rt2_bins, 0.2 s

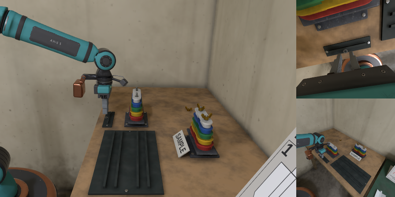R 487 220 43, 0 0 -100, 20 -98 0, 24. Camera 830 -779 465, -15 93 -33, 99 17 3

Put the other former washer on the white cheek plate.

0 128 128 127 128 128 128 200
